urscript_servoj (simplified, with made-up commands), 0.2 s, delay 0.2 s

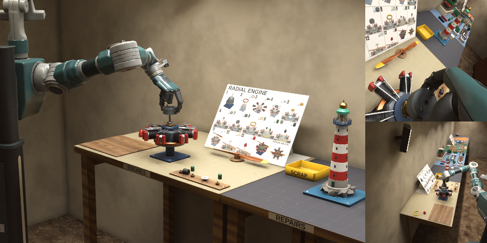R joints 49 118 -51 121 -107 99 -63, 260 -549 1004, 0 1 -100, -31 -95 -1, 51, tips 15 12 124, 25 78 126, 6 78 125, -10 43 56, -22 42 51. Torso joints 638. Base. Camera -1795 -1160 1433, 94 26 -22, 26 -96 0
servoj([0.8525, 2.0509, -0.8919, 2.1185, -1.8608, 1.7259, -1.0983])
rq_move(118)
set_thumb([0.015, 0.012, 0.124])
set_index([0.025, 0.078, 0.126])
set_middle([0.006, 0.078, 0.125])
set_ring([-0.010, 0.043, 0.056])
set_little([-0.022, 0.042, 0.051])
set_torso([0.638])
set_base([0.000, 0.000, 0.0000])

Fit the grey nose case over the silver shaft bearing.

servoj([0.8503, 2.0495, -0.9008, 2.1204, -1.8660, 1.7188, -1.0920])
rq_move(158)
set_thumb([0.016, 0.030, 0.122])
set_index([0.024, 0.070, 0.125])
set_middle([0.005, 0.069, 0.123])
set_base([0.000, 0.000, 0.0001])
